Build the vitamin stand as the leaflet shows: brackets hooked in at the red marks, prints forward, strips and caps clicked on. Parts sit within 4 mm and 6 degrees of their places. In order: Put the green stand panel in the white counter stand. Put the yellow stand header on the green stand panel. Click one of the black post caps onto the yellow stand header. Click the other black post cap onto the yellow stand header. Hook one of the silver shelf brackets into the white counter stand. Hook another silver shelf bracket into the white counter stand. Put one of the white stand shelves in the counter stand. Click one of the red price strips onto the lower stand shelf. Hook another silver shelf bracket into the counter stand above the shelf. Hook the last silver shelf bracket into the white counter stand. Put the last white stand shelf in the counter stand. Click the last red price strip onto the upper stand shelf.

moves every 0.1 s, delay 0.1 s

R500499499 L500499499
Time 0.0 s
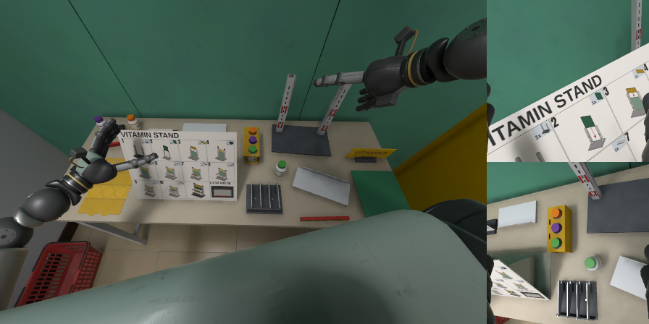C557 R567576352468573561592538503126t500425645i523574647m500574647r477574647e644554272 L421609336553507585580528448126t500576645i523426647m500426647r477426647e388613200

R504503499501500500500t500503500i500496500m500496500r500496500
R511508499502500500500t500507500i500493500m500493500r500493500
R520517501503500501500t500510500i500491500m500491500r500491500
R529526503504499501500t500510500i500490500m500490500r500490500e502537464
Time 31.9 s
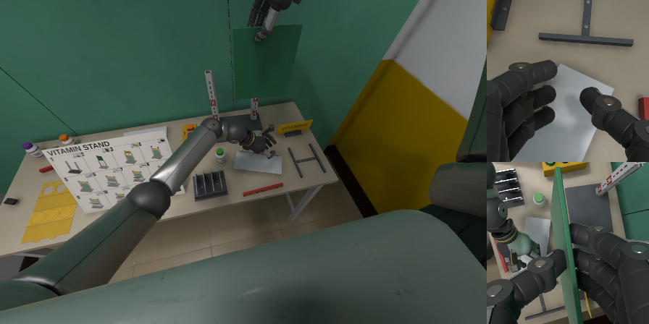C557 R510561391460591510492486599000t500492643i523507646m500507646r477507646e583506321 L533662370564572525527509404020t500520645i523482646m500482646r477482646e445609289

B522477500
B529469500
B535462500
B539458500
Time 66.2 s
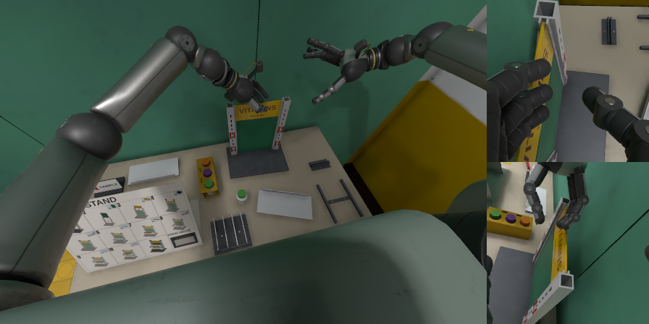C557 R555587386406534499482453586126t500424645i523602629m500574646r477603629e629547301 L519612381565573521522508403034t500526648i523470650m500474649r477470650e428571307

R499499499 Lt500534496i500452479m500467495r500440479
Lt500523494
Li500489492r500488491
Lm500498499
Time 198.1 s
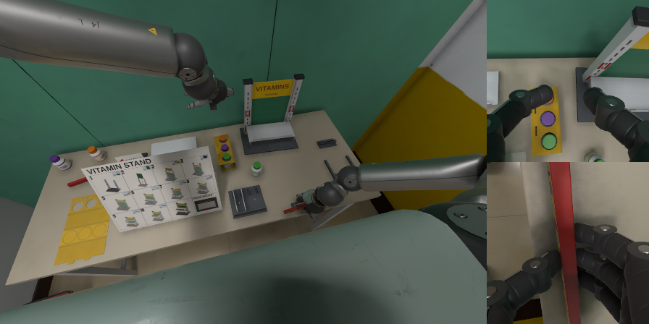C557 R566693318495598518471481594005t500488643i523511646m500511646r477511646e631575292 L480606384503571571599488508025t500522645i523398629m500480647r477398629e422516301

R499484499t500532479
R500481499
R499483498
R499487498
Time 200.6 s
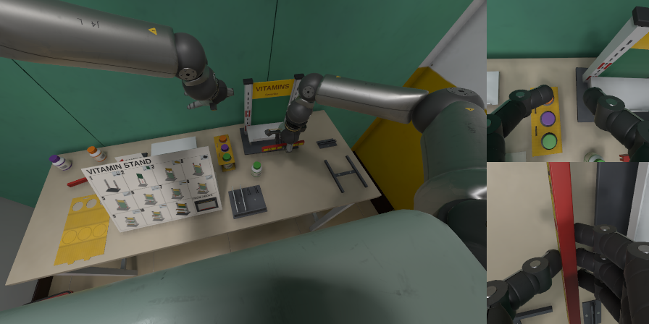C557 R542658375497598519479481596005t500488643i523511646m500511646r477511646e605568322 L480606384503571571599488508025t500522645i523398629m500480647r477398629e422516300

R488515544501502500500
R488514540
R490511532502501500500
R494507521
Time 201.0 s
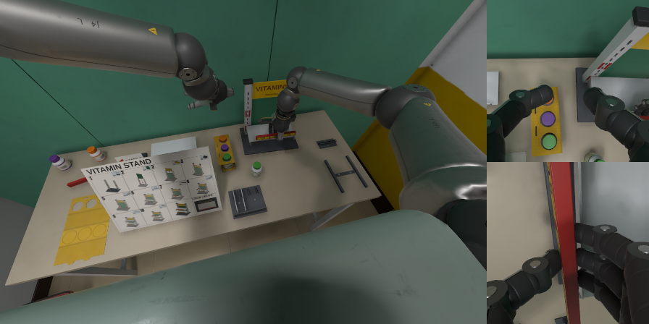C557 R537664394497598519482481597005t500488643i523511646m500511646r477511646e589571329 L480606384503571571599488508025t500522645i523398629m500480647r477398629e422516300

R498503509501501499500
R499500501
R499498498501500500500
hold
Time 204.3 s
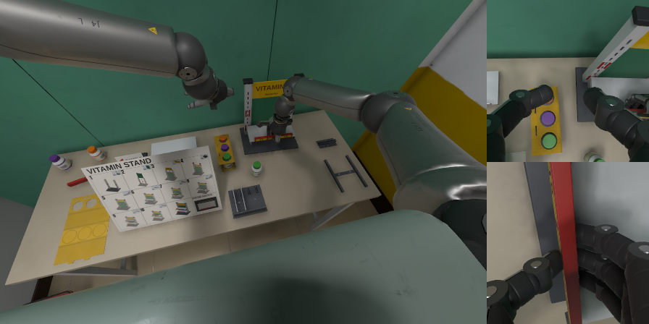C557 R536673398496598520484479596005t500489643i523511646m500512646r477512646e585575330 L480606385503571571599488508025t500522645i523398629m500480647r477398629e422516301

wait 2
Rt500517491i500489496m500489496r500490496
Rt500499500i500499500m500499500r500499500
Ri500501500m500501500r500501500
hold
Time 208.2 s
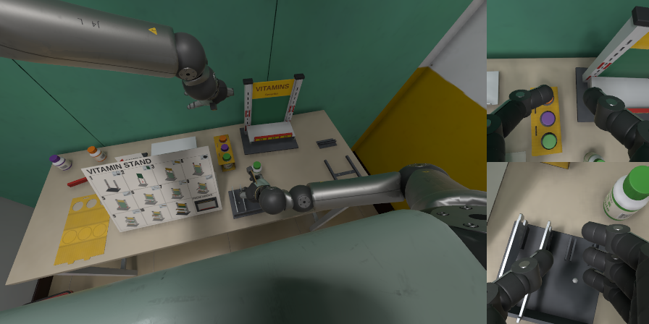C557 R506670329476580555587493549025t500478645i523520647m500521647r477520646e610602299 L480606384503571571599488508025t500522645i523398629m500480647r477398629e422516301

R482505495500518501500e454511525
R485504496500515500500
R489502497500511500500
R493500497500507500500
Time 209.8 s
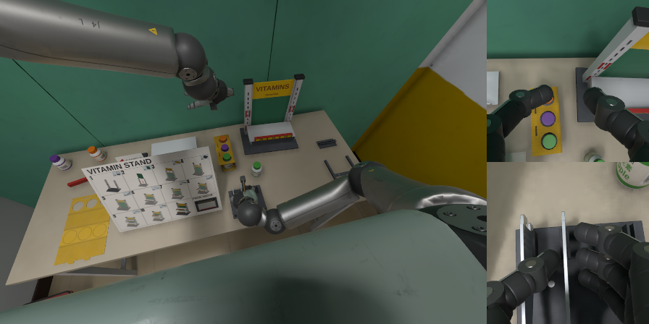C557 R499685327488579560597498522013t500484644i523514646m500515646r477516647e587612307 L480606384503571571599488508025t500522645i523398629m500480647r477398629e422516301

R499504498t500501500i500499500m500499500r500499500
R499502498500500500500t500497502i500502501m500502501
Rt500493503i500503501m500503501
Rt500493503
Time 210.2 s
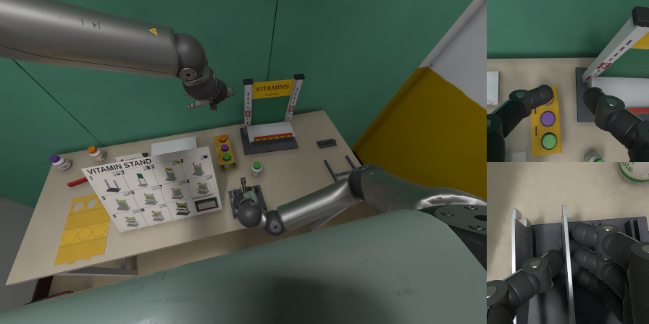C557 R499686327488579560598498522008t500488644i523514646m500514647r477514646e587613305 L480606385503571571599488508025t500522645i523398629m500480647r477398629e422516301

Rt500498502i500498500m500498500r500499500
Rt500503501i500495500m500495500r500495500
Rt500505500
Rt500505500i500495500m500495500r500495500
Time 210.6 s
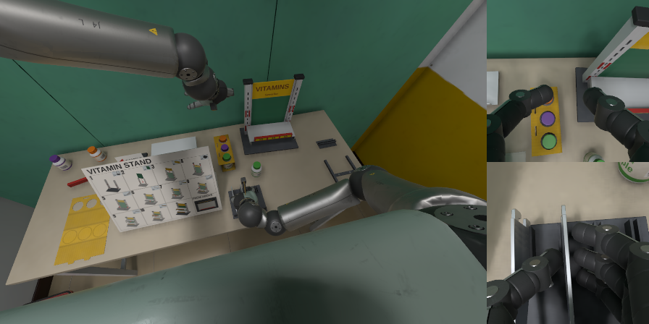C557 R499687327487579560597499522006t500488645i523512647m500512647r477512647e588613304 L480606385503571571599488508025t500522645i523398629m500480647r477398629e422516301

Rt500505500i500495500m500495500r500495500
Rt500499500i500495500m500495500r500495500
Rt500501500i500499500m500499500r500498500
Rt500515492i500493496m500493496r500494496
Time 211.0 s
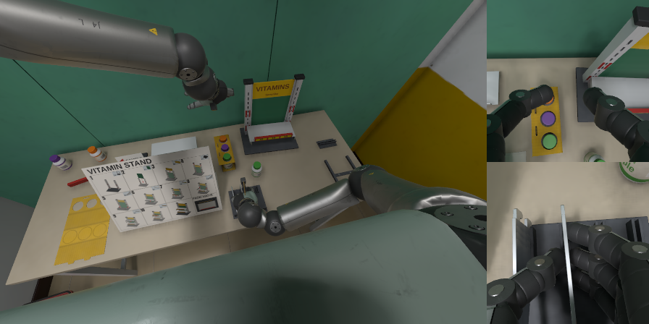C557 R499687327488579560598498522000t500490646i523508647m500507647r477508647e588613305 L480606384503571571599488508025t500522645i523398629m500480647r477398629e422516301

Rt500529482i500486493m500486492r500487493
Rt500537473i500480489m500480489r500482490
R500498498t500535474
R500492498
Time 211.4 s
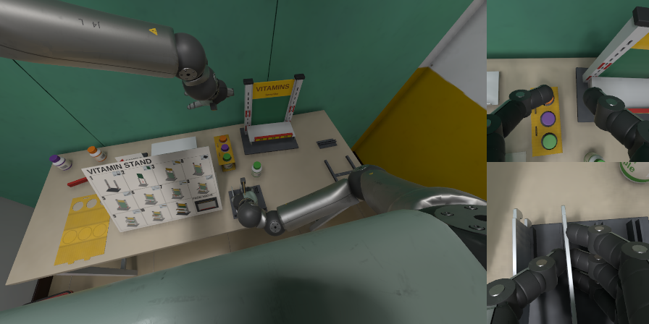C557 R499687327488579560597498522000t500493644i523507646m500507646r477507646e587613304 L480606384503571571599488508025t500522645i523398629m500480647r477398629e422516301

R500485499t500534475r500482491
R500479499t500532477i500482490m500481490r500483491
R499477498t500527482i500485492m500484492r500486493
R499478499t500526483i500486493m500485493r500486494
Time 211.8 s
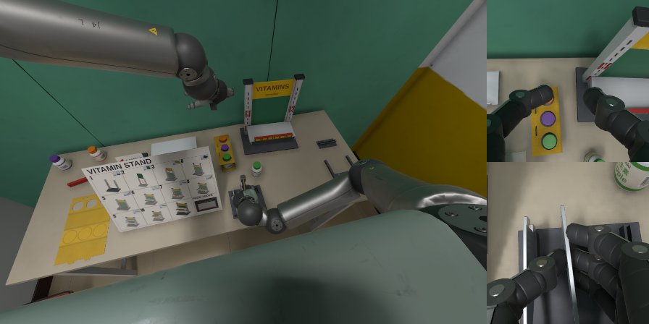C557 R499680327488579560597498522000t500493644i523507646m500507646r477507646e587611308 L480606384503571571599488508025t500522645i523398629m500480647r477398629e422516301

R499484499t500530480i500484492m500483491r500484492
R499491498t500525484i500486493m500486493r500487494
R500496498t500525485i500486494
hold
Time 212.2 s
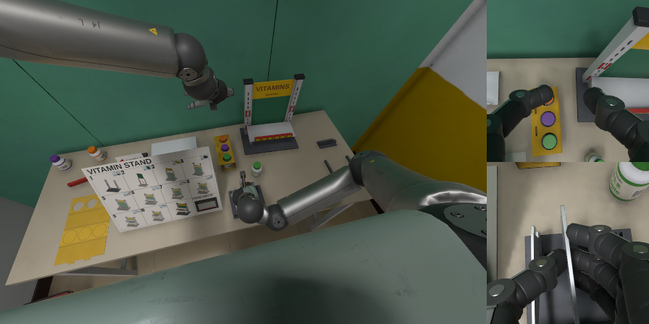C557 R499675327488579560597498522000t500493644i523507646m500507646r477507646e587607312 L480606384503571571599488508025t500522645i523398629m500480647r477398629e422516301

hold
R500497506500501500500 L499492498
R500494516 L499485498
R502490526500501500500 L500483498
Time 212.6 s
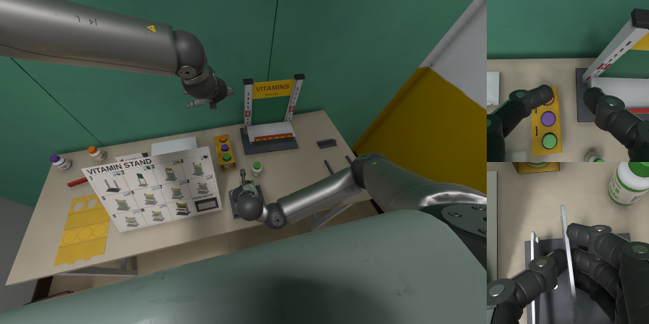C557 R499674330488579560598498522000t500493644i523507646m500507646r477507646e588608310 L480604384503571571599488508025t500522645i523398629m500480647r477398629e422516300

R503487534t500526483i500485492m500484492r500486493 L501484498
R503486540501501500500 L500489499
R503486544501502500500t500529480i500483491m500483491r500484492 L499494499
R503484547501502500500t500534475i500481490m500480489r500481490
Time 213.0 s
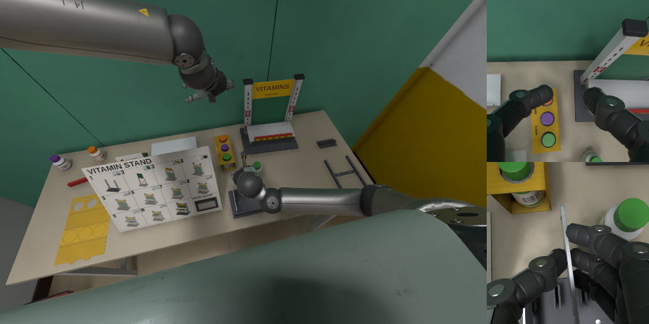C557 R500668347490579561598498520000t500493644i523507646m500507646r477507646e593619293 L480599384503571571599488508025t500522645i523398629m500480647r477398629e421513299

R503484549501502500500
R503483550502502500500t500533476
R503482549502503500500
R503481550
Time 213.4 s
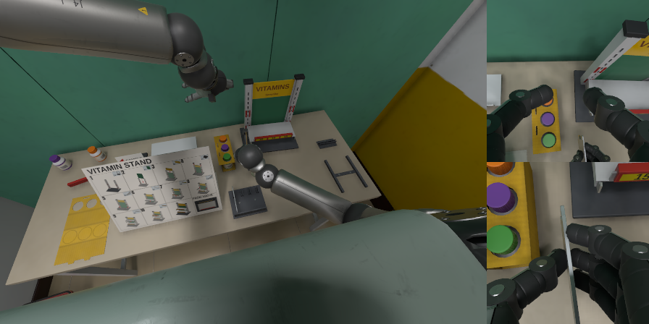C557 R503662369492578562599497516000t500493644i523507646m500507646r477507646e583628283 L480599384503571571599488508025t500522645i523398629m500480647r477398629e422512299

R503482549501502501500
R504482550501503501500
R504483548
R503484542501502500500
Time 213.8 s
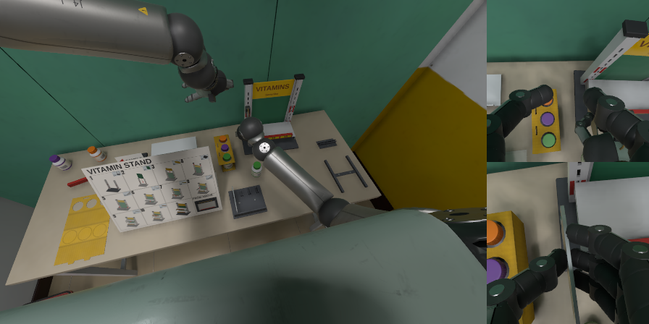C557 R505654394494578562599498512000t500493644i523507646m500507646r477507646e565629289 L480599384503571571599488508025t500522645i523398629m500480647r477398629e422512298

R502488530
R502491517t500531478i500482491m500481490r500482491
R501495505t500528481i500484492m500483491r500484492 L500499498
Rt500524486i500486494m500486493r500487494
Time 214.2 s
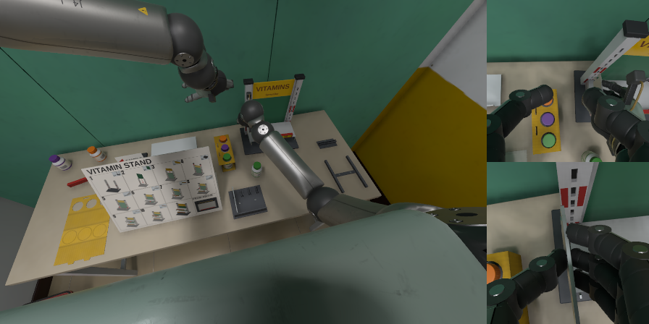C557 R506651403495578563599498511000t500493644i523507646m500507646r477507646e561627294 L480599384503571571599488508025t500522645i523398629m500480647r477398629e422512298

hold
hold
R502501503499501498500
R504502506498502496500
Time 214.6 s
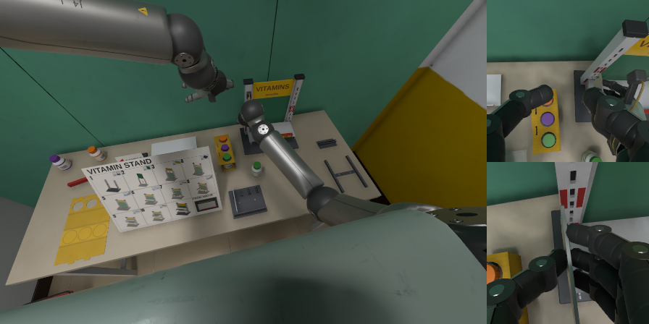C557 R506651403495578563599497511000t500493644i523507646m500507646r477507646e561627294 L480599384503571571599488508025t500522645i523398629m500480647r477398629e421512298

R504501508497502496500
R504502508497502496500
R502502506498501498500
R501502504
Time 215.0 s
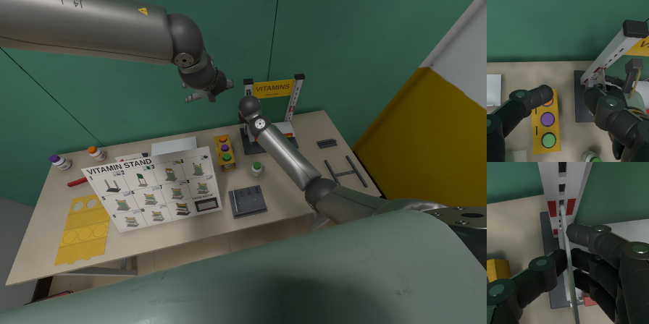C557 R508652407502581559599492508000t500493644i523507646m500507646r477507646e559623299 L480599384503571571599488508025t500522645i523398629m500480647r477398629e422512298

R499502502
R499501502
R500500502
R500499501
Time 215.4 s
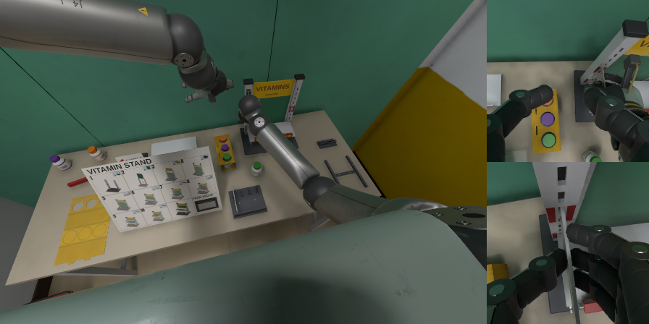C557 R508654409501581559599492508000t500493644i523507646m500507646r477507646e558623300 L480599384503571571599488508025t500522645i523398629m500480647r477398629e422512298

hold
R500498500
hold
hold
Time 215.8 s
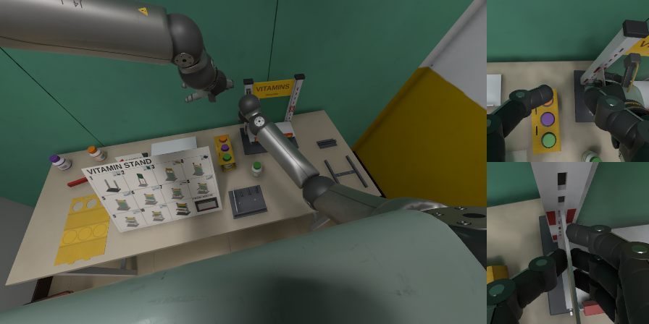C557 R508653409501581559599492509000t500493644i523507646m500507646r477507646e558622300 L480599384503571571599488508025t500522645i523398629m500480647r477398629e422512298

R500499500
R499499502499500500500
R499500503
R500502502
R500504501t500526484i500485492m500484492r500485492
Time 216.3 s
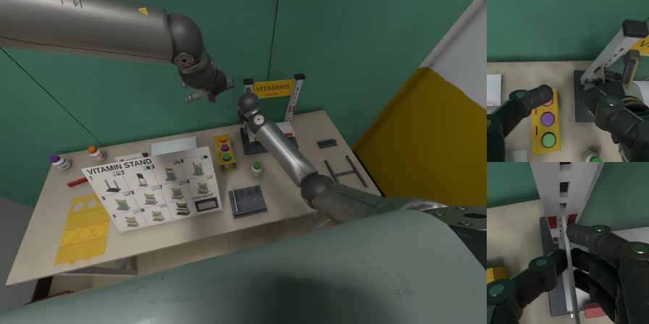C557 R508654410501581558599492509000t500493644i523507646m500507646r477507646e556622301 L480599384503571571599488508025t500522645i523398629m500480647r477398629e422512298

R500506501t500529481i500483491m500482491r500483491e501498504
R500506501t500532478i500482490m500480490r500481490e501498503
R501505501t500533476i500481490m500480489
Rr500480489
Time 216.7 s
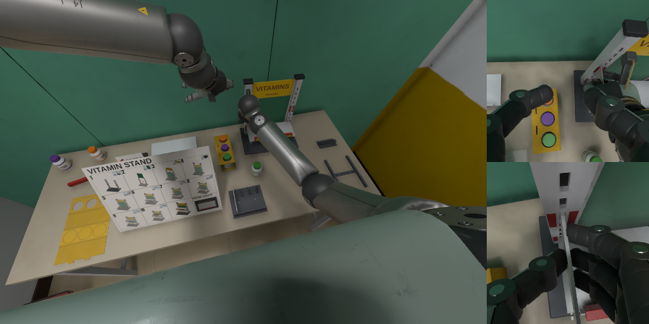C557 R507655411501581558599492509000t500493644i523506645m500507646r477507646e557622302 L480599384503571571599488508025t500522645i523398629m500480647r477398629e421512299

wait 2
Rt500518490i500490496m500489495r500490495
Rt500499500i500499500m500499500r500499500
Ri500501500m500501500r500501500
hold
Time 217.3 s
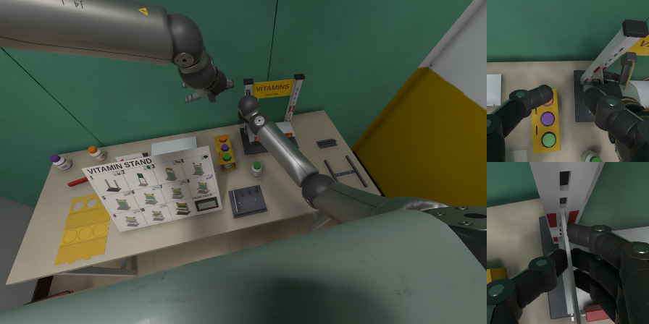C557 R507656411501581559599492509000t500492644i523507646m500507646r477508646e557622302 L480599385503571571599488508025t500522645i523398629m500480647r477398629e421513299

Rt500500499i500501500m500501500r500501500
Rr500501500
Rt500495500i500505500m500505500r500505500
Rt500492501i500508500m500508500r500507500
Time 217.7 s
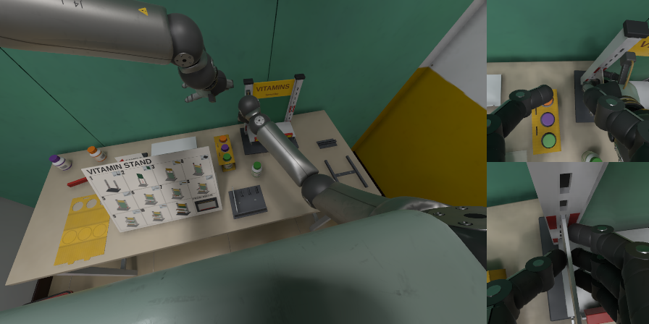C557 R508656411501581558599492509001t500490644i523509646m500509646r477510647e557622301 L480599384503571571599488508025t500522645i523398629m500480647r477398629e422512298

Rt500492501i500506500m500506500r500505500
Rt500495501
Rr500501500
hold
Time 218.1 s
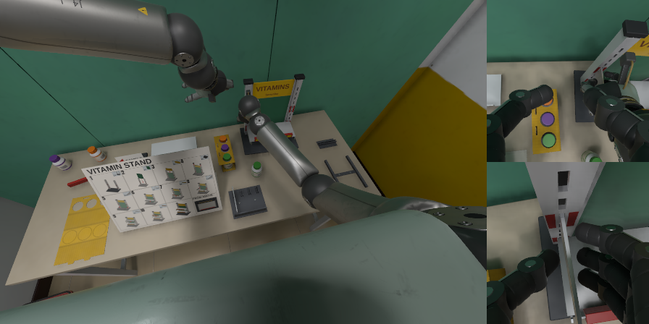C557 R508656411501581558599492509015t500483645i523515646m500516646r477515647e557622302 L480599384503571571599488508025t500522645i523398629m500480647r477398629e421512298

R500498498i500500501
R500497497
R500494496
R499490495
R500485492
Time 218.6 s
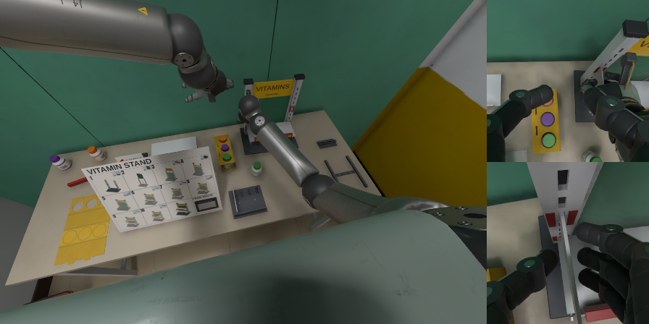C557 R508655410501581558599492509016t500483645i523516647m500516646r477516647e557622301 L480599384503571571599488508025t500522645i523398629m500480647r477398629e422512298

R501480490
R502476487
R502473483
R504473476500499500500
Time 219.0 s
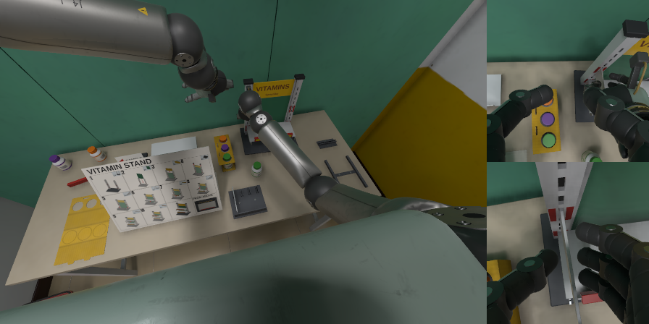C557 R508647406501581558599492509016t500482645i523516647m500516646r477516647e559622300 L480599384503571571599488508025t500522645i523398629m500480647r477398629e422512298

R506473467
R505477461501499500500
R502486458501498500500
R497500457500498500500
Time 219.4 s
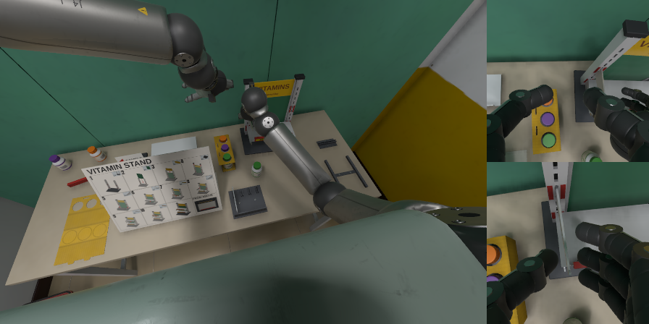C557 R511636393500581559599492510016t500482645i523516647m500516646r477516647e567625296 L480599384503571571599488508025t500522645i523398629m500480647r477398629e422512298

R491514457500498501500
R487523457500498501500
R486526457500498500500
R487526458500498500500
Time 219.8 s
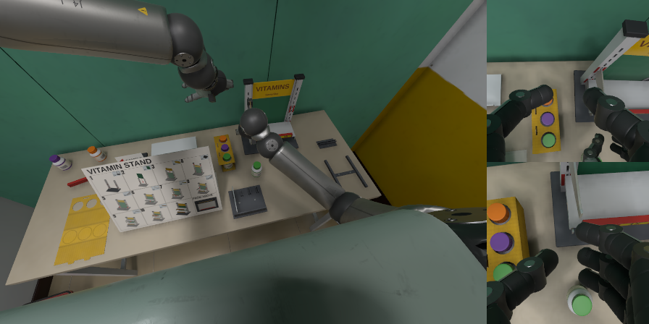C557 R507641375497580560599493513016t500482645i523516647m500516646r477516647e577627290 L480599384503571571599488508025t500522645i523398629m500480647r477398629e421512298

R487525459
R487526457500498501500
R487526457501498501500
R486525457500498501500
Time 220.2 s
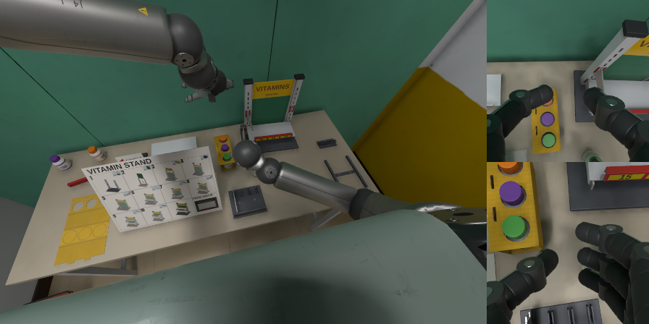C557 R501652357495580560599494516016t500482645i523516647m500516646r477516647e588622292 L480599384503571571599488508025t500522645i523398629m500480647r477398629e421512298

R486525458500498501500
R485526456
R486525457500498500500
R488521463500498500500e479490522
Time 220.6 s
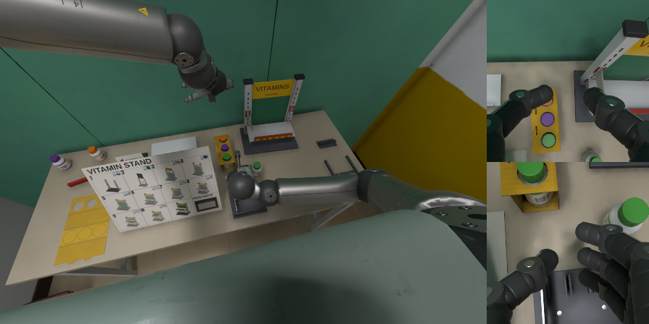C557 R495664338493579561598495518016t500482645i523516647m500516646r477516647e589613304 L480599384503571571599488508025t500522645i523398629m500480647r477398629e421512299

R492515473e481494515
R495509483e488499506
R498503491499499500500e496502500
Re501503497
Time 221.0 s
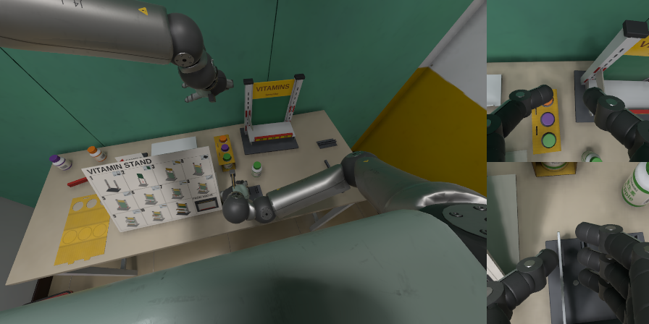C557 R492671326492579561598495520016t500482645i523516647m500516646r477516647e581608312 L480599384503571571599488508025t500522645i523398629m500480647r477398629e422512298

hold
hold
R499500498500500502500t500502500i500498500r500499500
R498501497501499504500t500505498i500497499m500498499r500498499
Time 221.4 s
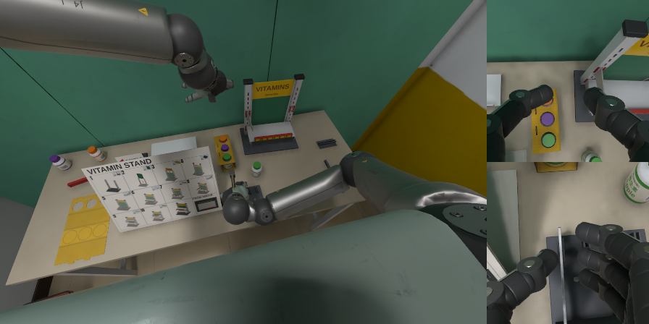C557 R491672326491579560598495521016t500482645i523516647m500516646r477516647e581609312 L480599384503571571599488508025t500522645i523398629m500480647r477398629e421512299

R497505496501499505500t500501500i500499500m500499500r500499500
R498510496500499504500
R499516497500499502500i500501500
R500519498e496511492
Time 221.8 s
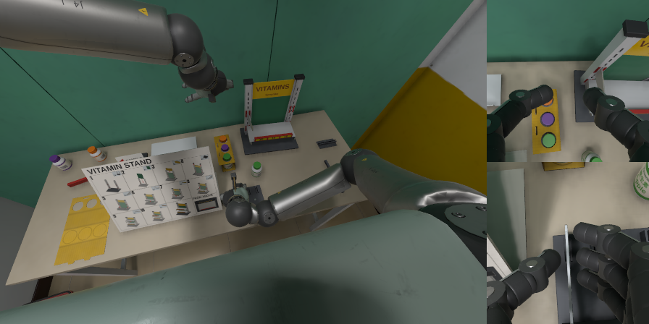C557 R490674325486578560598501522013t500485644i523514647m500515646r477515646e582608313 L480599384503571571599488508025t500522645i523398629m500480647r477398629e422512298

R500520498e495515488
R500520498e498516485
R500515499e500512487
R500510498e501509490
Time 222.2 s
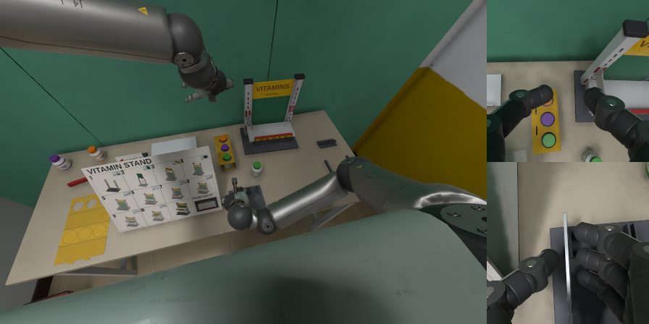C557 R490683325485578560598502522013t500484645i523514647m500515646r477515646e580612309 L480599384503571571599488508025t500522645i523398629m500480647r477398629e422512298

R500504498e501505494
hold
hold
Rt500503500i500497500m500497500r500497500
Rt500505500i500495500m500495500r500495500
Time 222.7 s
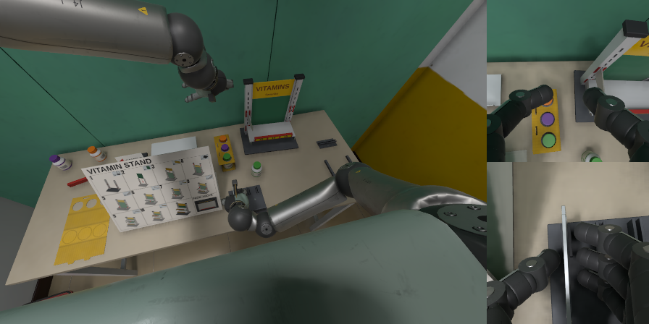C557 R490686325485578560598502522013t500484645i523514647m500515646r477515646e580614307 L480599384503571571599488508025t500522645i523398629m500480647r477398629e421512298

Ri500495500
Rt500505500i500495500m500495500r500495500
Rt500505500i500495500m500495500r500495500
Rt500505500i500495500m500495500r500495500
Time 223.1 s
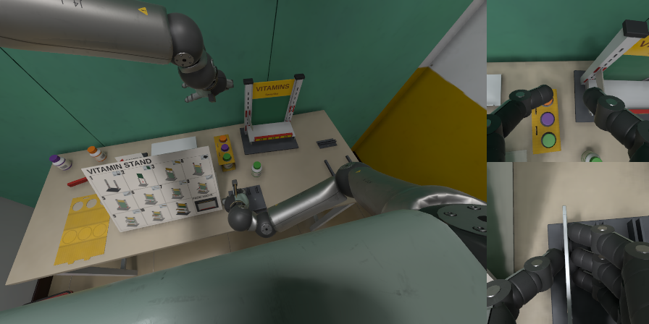C557 R490686325485578561597502522003t500489645i523509647m500509647r477509647e580614307 L480599384503571571599488508025t500522645i523398629m500480647r477398629e421512298

R500496499t500501500i500498500m500498500r500498500
R500490498t500514493i500493497m500493497r500493497e500500500
R500483498t500527482i500486492m500486492r500486492e499497504
R499478498t500536473i500480488m500481489r500480488
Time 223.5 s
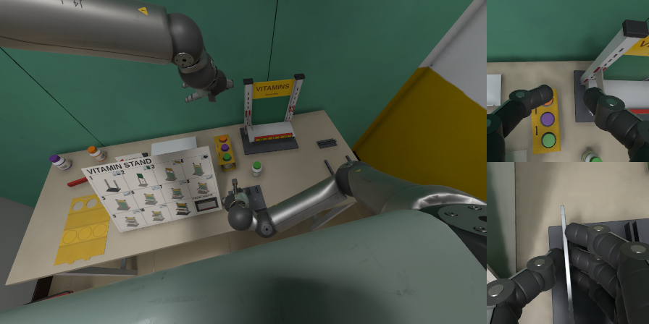C557 R490683325485578560597502522000t500491645i523507647m500507647r477507647e579614308 L480599384503571571599488508025t500522645i523398629m500480647r477398629e421512298

R499477499t500534475r500481489
R499480499i500480489m500481490r500480490
R500487499
R500494498
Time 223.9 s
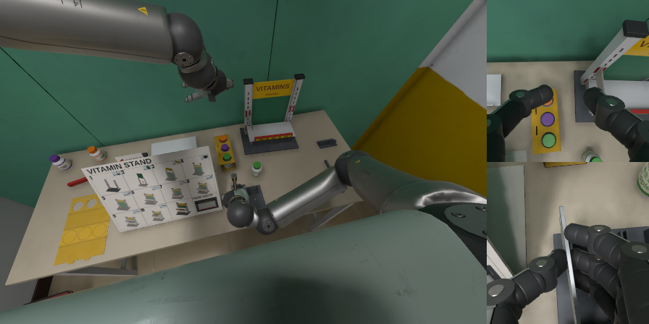C557 R490674325485578560597502522000t500493643i523507646m500507646r477507646e578609313 L480599384503571571599488508025t500522645i523398629m500480647r477398629e422512298

hold
hold
hold
R505495505
R511491512500501500500
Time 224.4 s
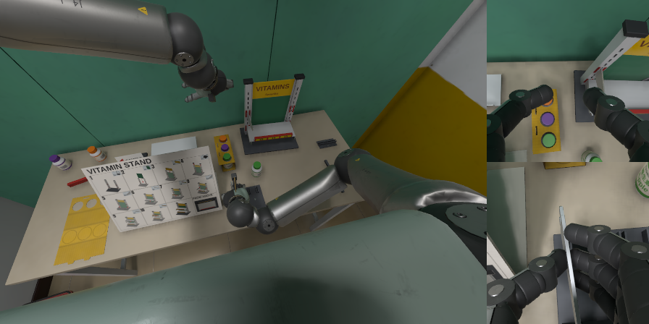C557 R490674325485578560597501522000t500493643i523507646m500507646r477507646e578608314 L480599384503571571599488508025t500522645i523398629m500480647r477398629e421512298

R518487520500502499500
R525483528
R527482530501501499500
R527482531501502499500
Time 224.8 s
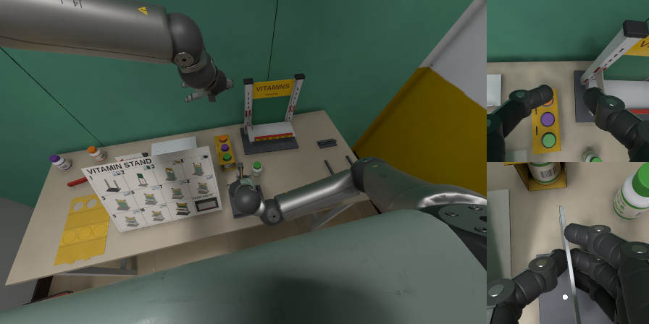C557 R498668334487578561598501520000t500493643i523507646m500507646r477507646e590611306 L480599384503571571599488508025t500522645i523398629m500480647r477398629e422512298

R524480532501502499500
R524481531
R524480533501501499500
R526479535501502499500
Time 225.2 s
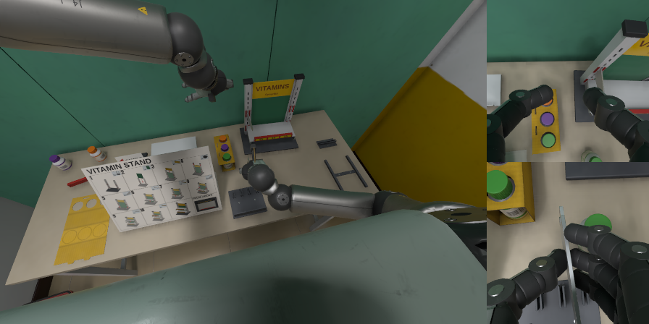C557 R509660349489578561598499518000t500493643i523507646m500507646r477507646e598621285 L480598384503571571599488508025t500522645i523398629m500480647r477398629e421512298

R527479536502502499500
R527481536502503499500
R527484536501503499500
R528489537501502499500
